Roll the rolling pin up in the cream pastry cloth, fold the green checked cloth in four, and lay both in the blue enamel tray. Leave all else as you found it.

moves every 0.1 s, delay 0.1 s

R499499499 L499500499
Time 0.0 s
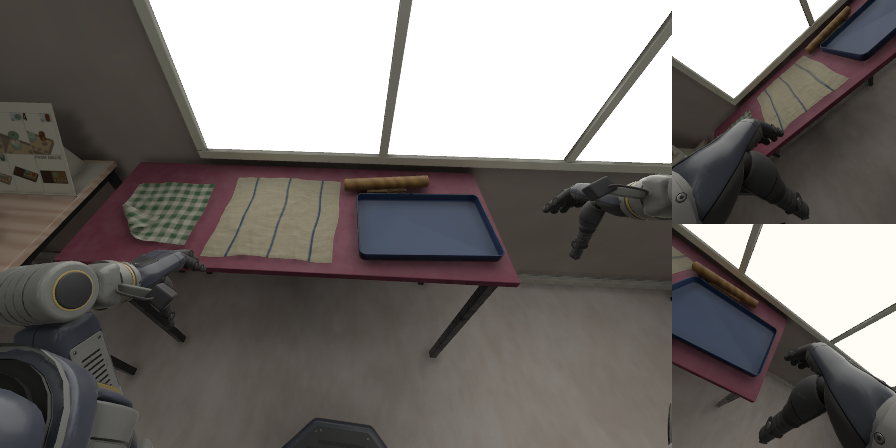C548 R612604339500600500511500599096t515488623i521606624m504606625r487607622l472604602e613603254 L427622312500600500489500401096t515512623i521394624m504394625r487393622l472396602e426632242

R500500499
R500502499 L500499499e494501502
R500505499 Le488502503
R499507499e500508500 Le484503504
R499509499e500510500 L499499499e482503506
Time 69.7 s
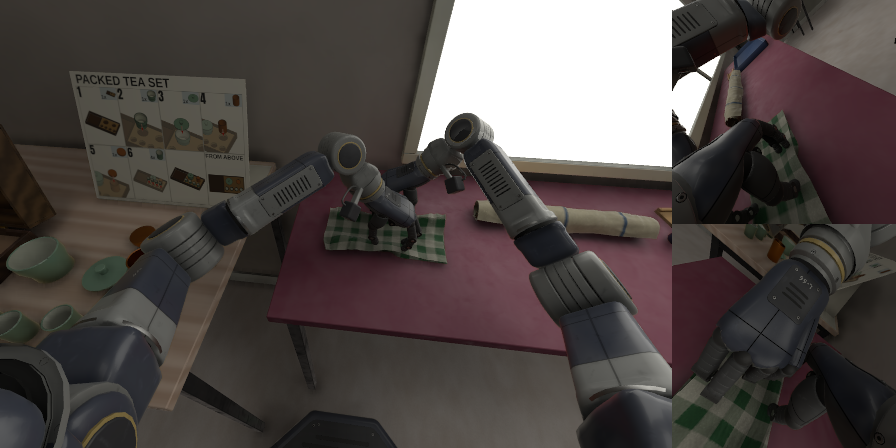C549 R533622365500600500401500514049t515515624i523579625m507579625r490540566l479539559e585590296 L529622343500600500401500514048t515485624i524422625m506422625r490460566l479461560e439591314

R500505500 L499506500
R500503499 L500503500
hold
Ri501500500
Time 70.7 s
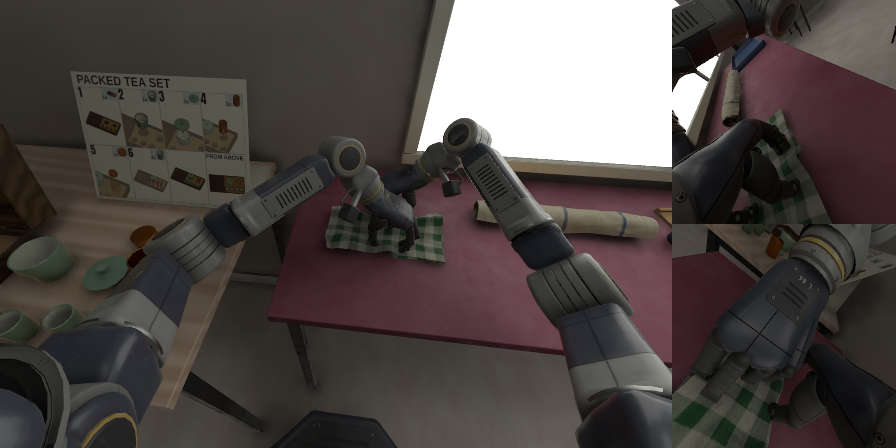C548 R533623366500600500401500515043t515517624i524575625m507574625r490540566l479539559e585591296 L530623344500600500401500515042t515482625i524426625m506426625r490460566l479461560e440591315

Ri500495500m500495500 Lt500495500i500505500m500505500
Rt500504500m500495500 Lt500495500i500505500m500505500
Rt500505500i500496500m500495500 Lt500495500i500505500m500505500
Rt500505500i500496500m500495500 Lt500495500i500505500m500505500
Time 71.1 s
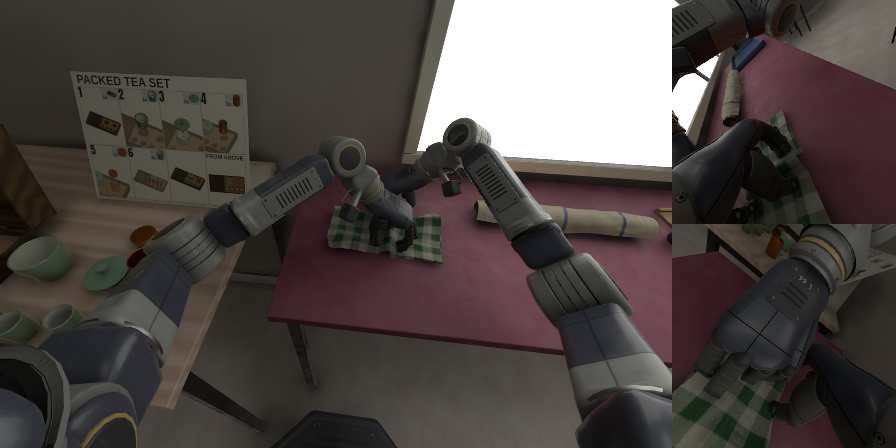C548 R533623366500600500401500515035t515519625i524570625m507569625r490540566l479539559e585591296 L530623344500600500401500515033t515479625i524430625m506432625r490460566l479461560e440591315

Rt500505500i500496500m500495500 Lt500494500i500505500m500505500
Rt500506500i500496500m500495500 Lt500494500i500505500m500505500
Rt500506500i500496500m500495500 Lt500494500i500505500m500505500
Rt500506500i500496500m500494500 Lt500494500i500505500m500505500
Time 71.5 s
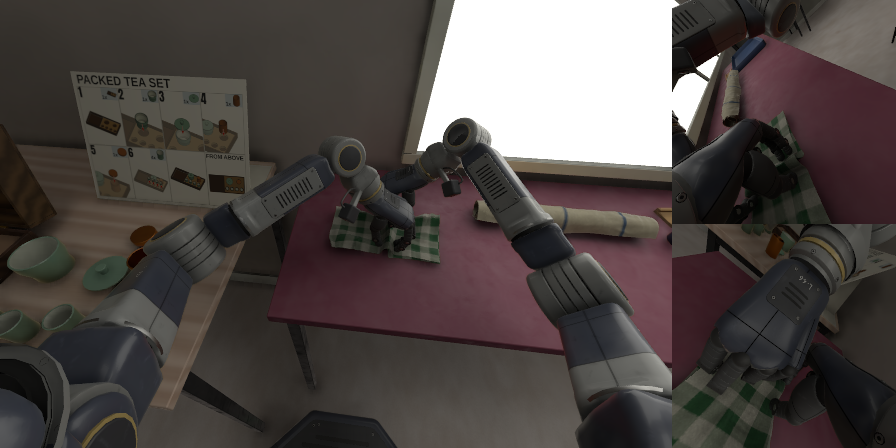C548 R533623366500600500401500515025t515524625i524565625m507563626r490540566l479539559e585591296 L530623344500600500401500515022t515474625i524436626m506438625r490460566l479461560e440591315

Rt500506500i500496500m500494500 Lt500494500i500506500m500505500
Rt500507499i500496500m500494499 Lt501493500i500506500m500505500
Rt500507499i500496500m500494499 Lt501493500i500506500m500506500
Rt500507499i500495500m500494499 Lt501492499i500506499m500506499
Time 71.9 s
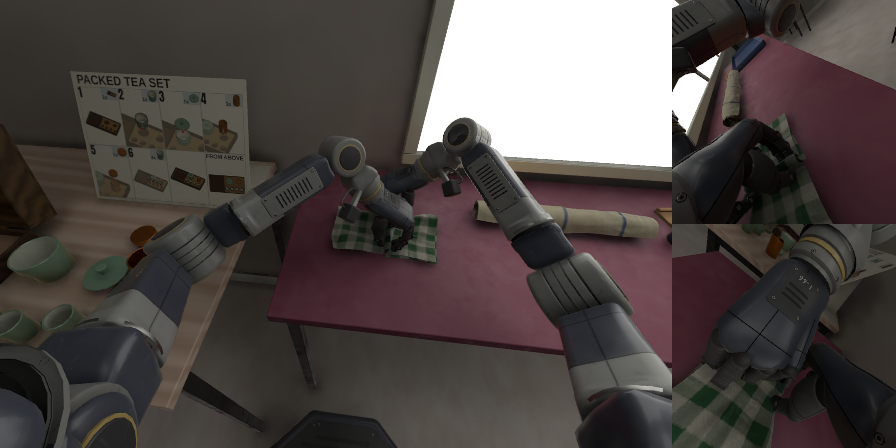C548 R533623366501600500401501515016t515528625i524561625m507557625r490540566l479539559e585591296 L530623344500600500401500515013t514470626i524442626m507442626r490460566l479461560e440591315

Ri500495500m500495500 L499504499t501497499i500507500m500507499
Rt500505500i500495500m500495500 Li499507500m500503499
Rt500505500i500495500m500495500 Li499508499
Rt500506500i499494500m499494500 Lt501492498i499505498m499504498
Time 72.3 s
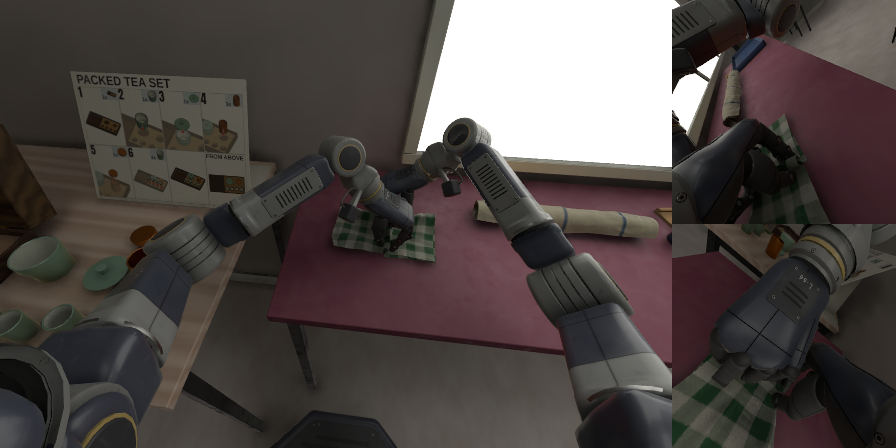C548 R533623366500600500401500515008t515531625i524557626m507551626r490540566l479539559e585591296 L530623344500600500401500515010t514471625i524447627m507444626r490460566l479461560e439591315

Rt500507500i499493500 Lt502485496i498506497m499507497r500500499l500500499
Rt500503499 Lt503480494i497507497m499509496r500500497l500500497
Rt501512497i499494498m500495498r500500499 Lt503479494i498506497m499508496l501500497
Rt502519494i498491496m499492495r500500497l500500497 Li498506497r500500497
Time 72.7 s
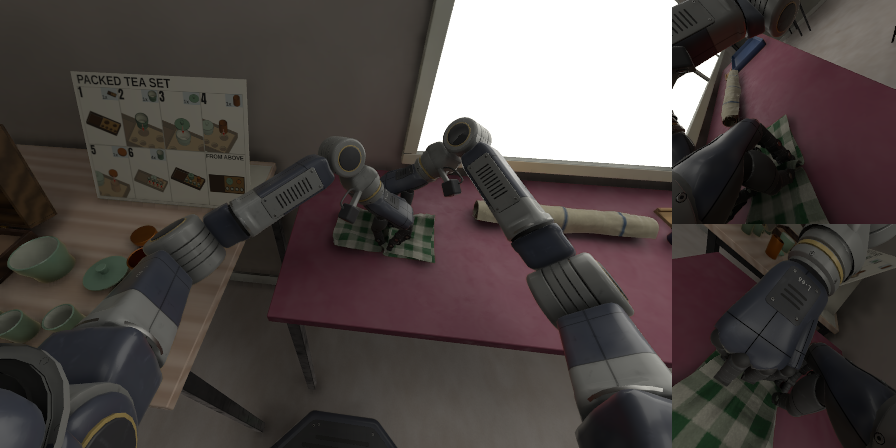C548 R533623366500600500401500515004t515531625i524553626m506548626r490540566l479539559e585591296 L529623344500600500401500515002t513467624i523451625m506448625r490460563l479460557e440591315

R501503499t502524492i497489495m499490494l501500497 L500502499i499507497m500507497r500500497l501499498
R501498499r500500497 L500497499t504479493m500508496l500500498
R500492499r500500497l501501498 L500491499r500500497l500500498
R500487499l501500498 L500486499i498508497m499509496r500499497l500500498
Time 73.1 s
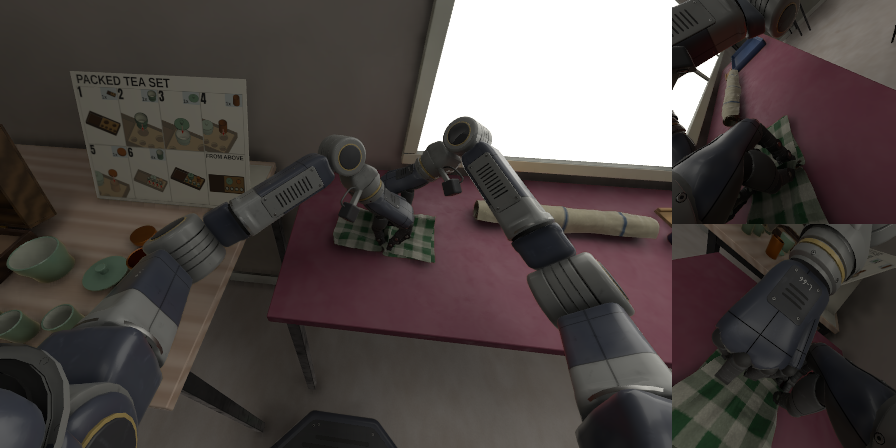C549 R533621365500600499401500515001t514534625i524551625m505548626r490540562l479540556e585590296 L529621344500600500401500515002t514467625i524452625m507448625r490460560l479460555e439590314

R500485499r500500497l500500498e502491503 L499485498t503478493l500499498e499491503
R500490499r500500497l500500498e502492502 L499490498r500499498l500499498
Rl500500498 Lr500499498l500499498
R499499499r500501497l500501498
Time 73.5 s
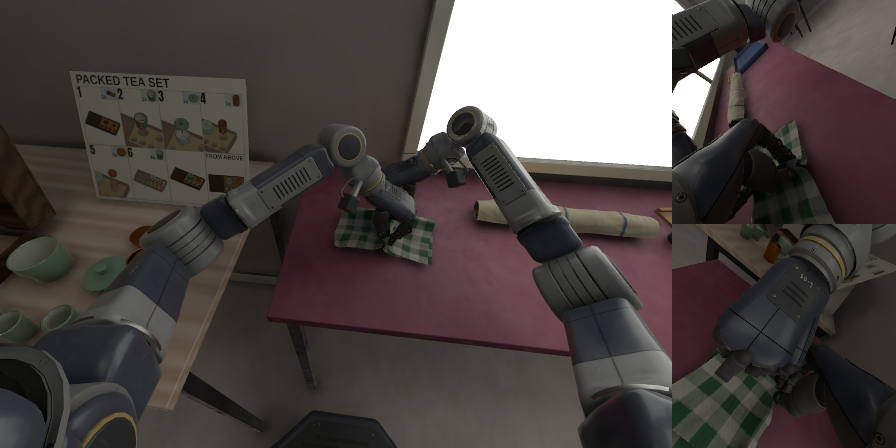C549 R533618365500600500401500515001t514534625i524551625m505548626r490540559l479540554e586587297 L529617343500600500401500515002t514466625i525451625m507448626r490459558l478459552e439588316

Rl500501498 Lm498510495r500499499
L500500499r500499499l500499499
Rr500501499l500501499 Lm499510495
Rl500501499 Lr500499499
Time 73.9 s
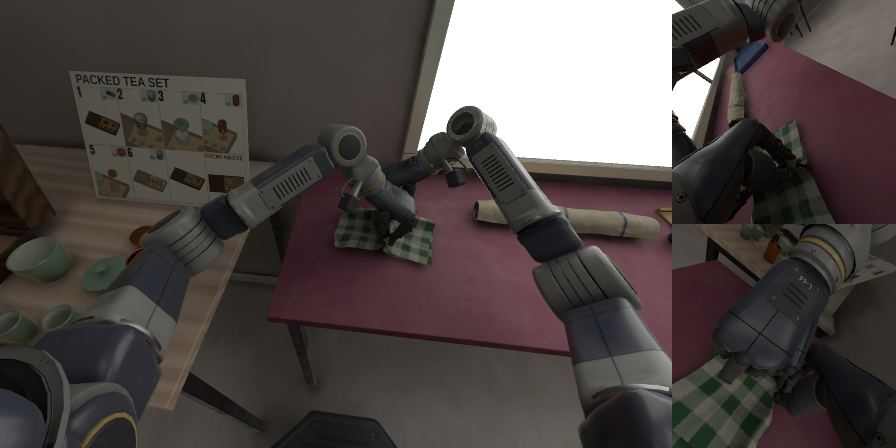C549 R533617365500600500401500515001t514534625i524551625m505548626r490541557l478541552e586587297 L529618343500600500401500515002t514467625i525451625m505449626r490458556l478458551e439588315

R500498499r500502499 L500498499
R500493499 L500492499
R500484499 L500484499i496509496
R499472499r499501500 L500472499
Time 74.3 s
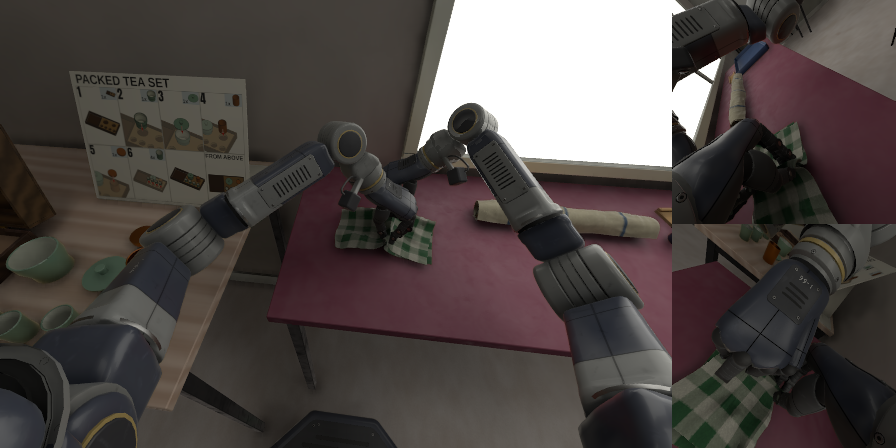C549 R533613365500600500401500515001t514534625i524551625m505548626r490543556l478542551e586586297 L529613343500600500401500515002t514466625i525450626m507449626r490457556l478458551e440586316

R500464498 L500464497t503478493
R503461494500499500500 L503461494500498500500e504478507
R506461490500497500500 L508461491500497500500e507476507
R510463486500496500500 L513463486500496500500
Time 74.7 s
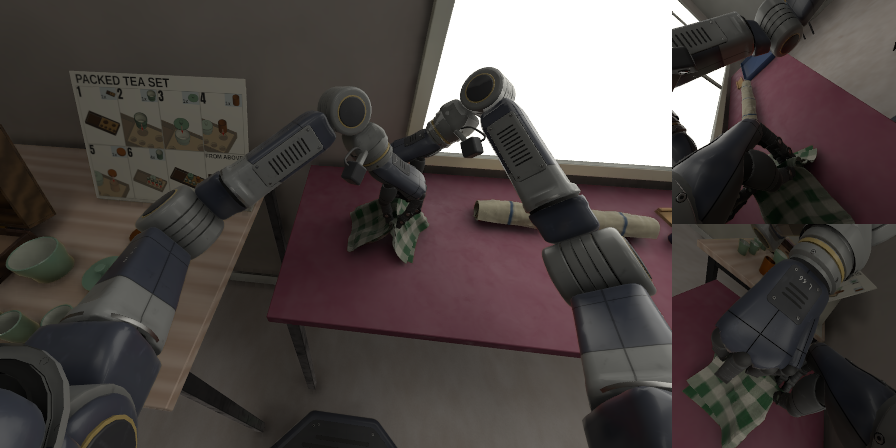C549 R534598363500600500401500513001t514534625i524551625m505548626r490543556l478542551e587578299 L531598341500600500401500513002t515466625i525449626m507449626r490457556l478458551e442577319

R516466484500495500500 L519467482500496500500
R523472483500496500500e514487495 L526472482500496500500
R531478483500498500500e519491490 L533478483
R539484483e520495488 L540484483500499500500
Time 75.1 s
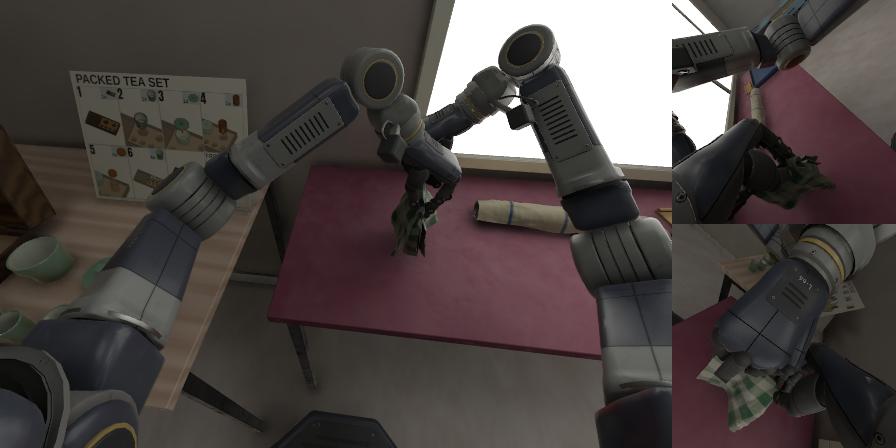C549 R544585356500600500400500508001t514534625i524551625m505548626r490543556l478542551e594573297 L543585334500600500400500508002t515466625i525449626m507449626r490457556l478458551e451569321

R544487484e522493486 L544487483
R545488484500499500500e527486481 L545488484
R544488484e530477477 L544488484
R542489484e527477476 L542489485
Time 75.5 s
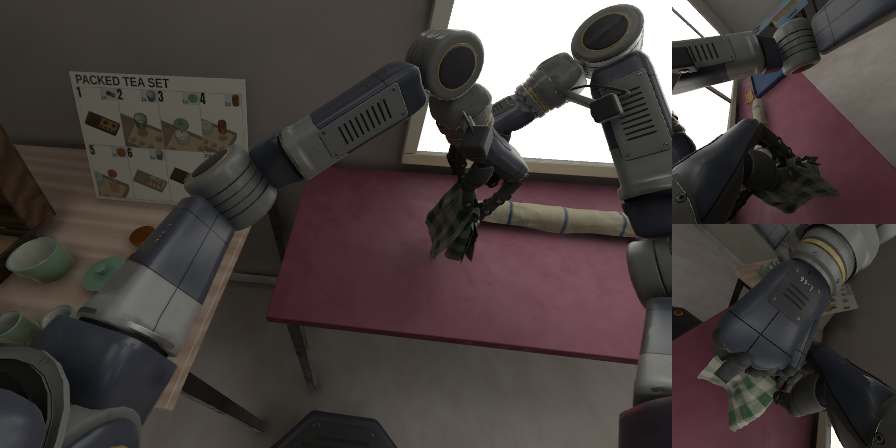C549 R564580349500600501400500507001t514534625i524551625m505548626r490543556l478542551e606567288 L563580327499600499400499508002t515466625i525449626m507449626r490457556l478458551e469561319

R537490486e520480480 L537490486
R526493490e513483487 L526492490
R515496494 L514495494
R505497498 L505497497
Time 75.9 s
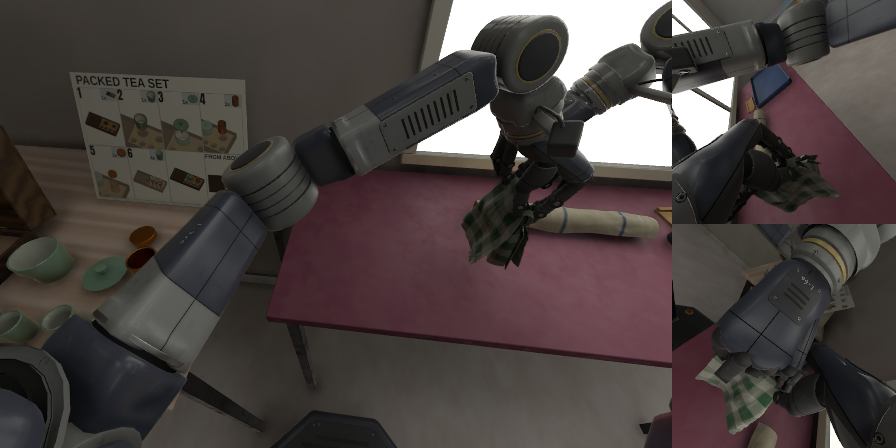C549 R577577345500600500400500507001t514534625i524551625m505548626r490543556l478542551e612561281 L575577324499600500400499507002t515466625i525449626m507449626r490457556l478458551e480557315

L500499499
hold
hold
hold
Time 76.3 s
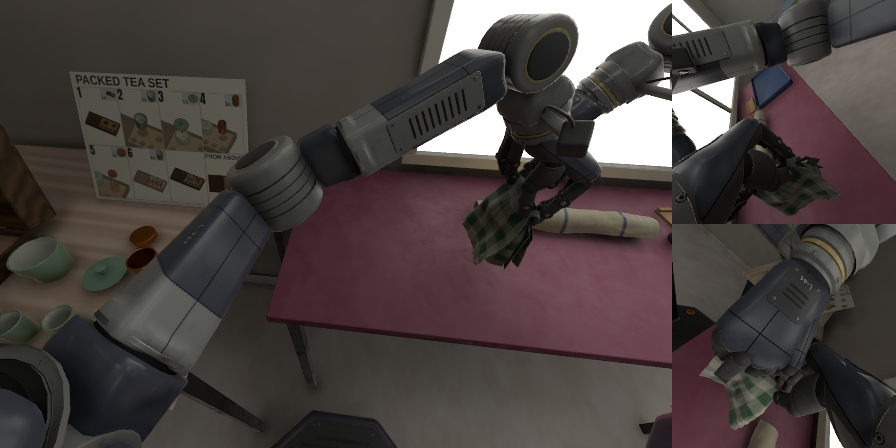C549 R577576345500600500400500507001t514534625i524551625m505548626r490543556l478542551e613561281 L576576323500600500400500507002t515466625i525449626m507449626r490457556l478458551e481556314

hold
L498499499
R498499499 L497499499
hold
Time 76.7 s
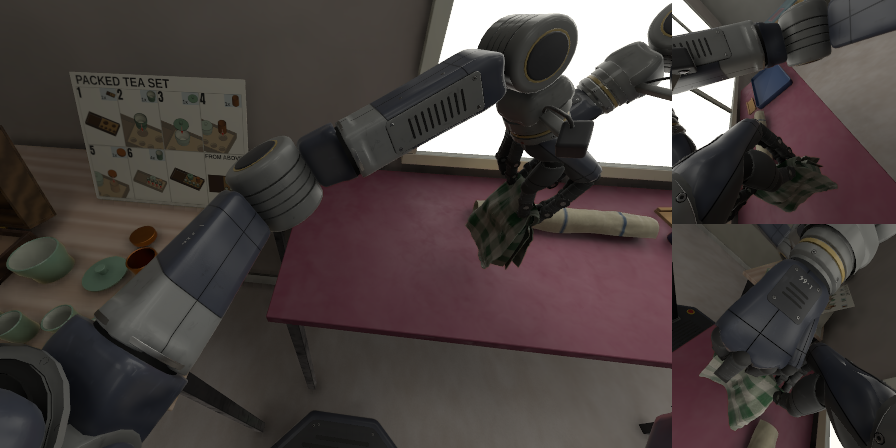C549 R577576345500600500400500507001t514534625i524551625m505548626r490543556l478542551e613561281 L575576323500600500400500507002t515466625i525449626m507449626r490457556l478458551e481557314

hold
hold
hold
B500498500
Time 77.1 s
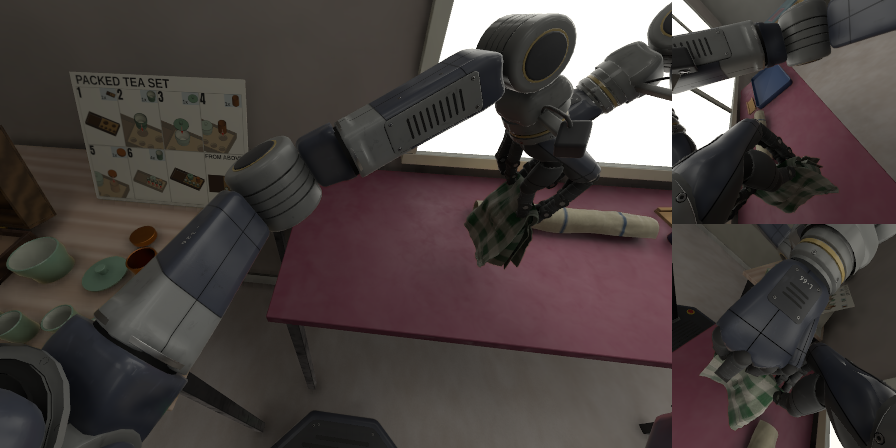C549 R577576345500600500400500507001t514534625i524551625m505548626r490543556l478542551e613561281 L575576323500600500400500507002t515466625i525449626m507449626r490457556l478458551e480557314

B500494500
B500489500
B500484500
B499479500
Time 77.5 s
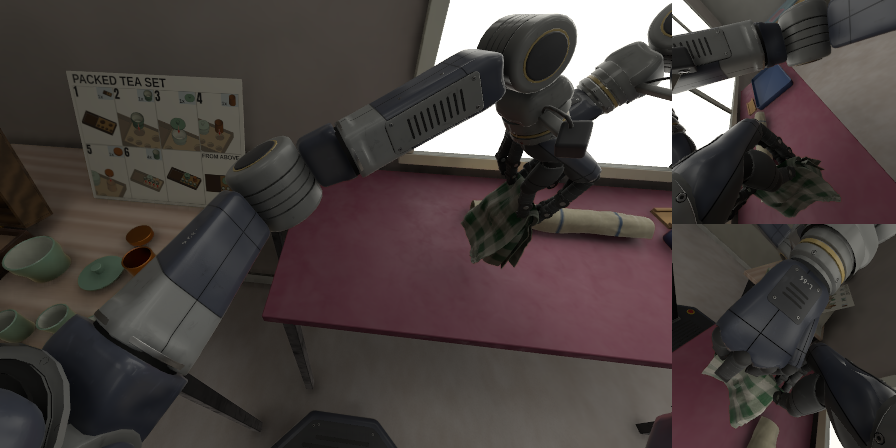C549 R577576345500600500400500507001t514534625i524551625m505548626r490543556l478542551e613561281 L576576323500600500400500507002t515466625i525449626m507449626r490457556l478458551e481557314

B499474500
B499470500
B499465500
R499500499 B499461501
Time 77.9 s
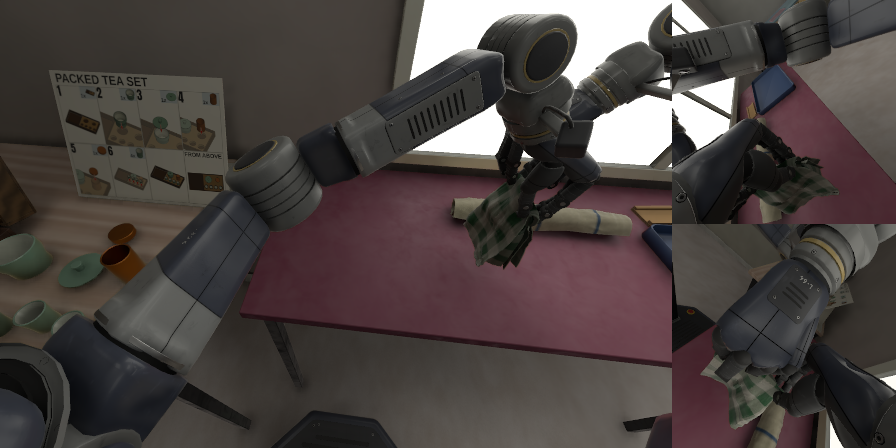C549 R577576345500600500400500507001t514534625i524551625m505548626r490543556l478542551e613561281 L576576323500600500400500507002t515466625i525449626m507449626r490457556l478458551e481557314

B499457501
B499453500
B499450500
B499447500
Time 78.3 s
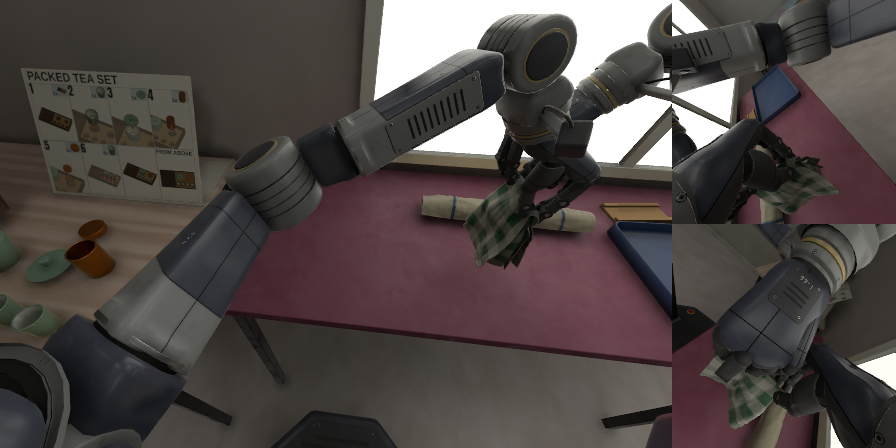C549 R577576345500600500400500507001t514534625i524551625m505548626r490543556l478542551e613561281 L576576323500600500400500507002t515466625i525449626m507449626r490457556l478458551e481557314

B499444500
B499441501
B499439501
B499438500
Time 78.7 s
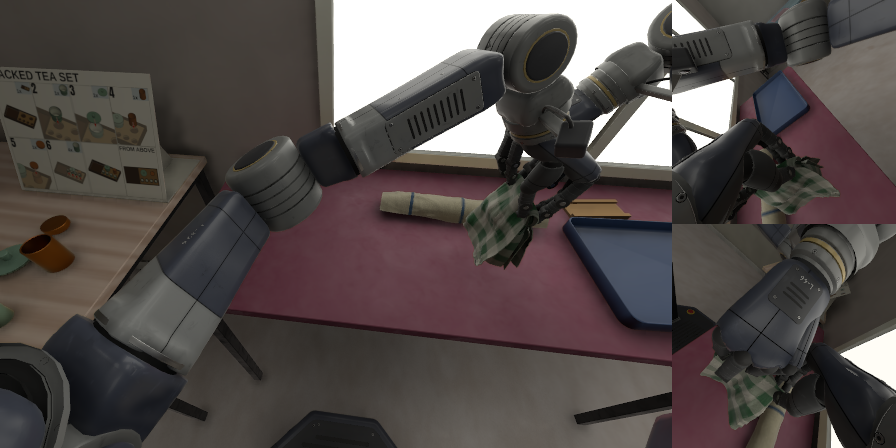C549 R577576345500600500400500507001t514534625i524551625m505548626r490543556l478542551e613561281 L576576323500600500400500507002t515466625i525449626m507449626r490457556l478458551e481557314

B499437500
B498435501
B498435501
B499435500
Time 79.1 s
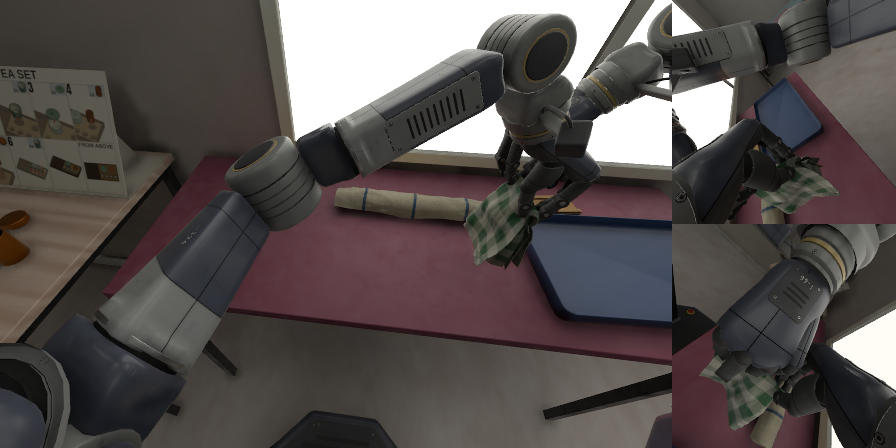C549 R577576345500600500400500507001t514534625i524551625m505548626r490543556l478542551e613561281 L575576323500600500400500507002t515466625i525449626m507449626r490457556l478458551e481557314

B499435500
B498435501
B498436501
B499438500
